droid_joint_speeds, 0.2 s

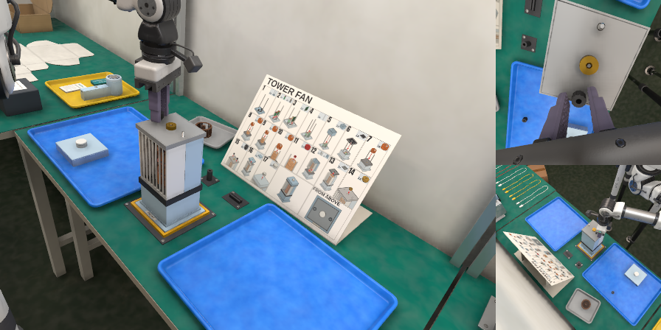R joints -61 105 83 139 76 84 -5, 546 -59 252, 1 0 -100, -96 -28 -1, 26. Torso joints 682. Base. Camera 36 -550 607, 74 38 -56, 52 -84 13

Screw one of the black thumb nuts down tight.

[-0.03, 0.25, 0.09, 0.00, -0.11, -0.24, -2.04, 0.77, 0.000, 0.000, 0.000, 0.00]
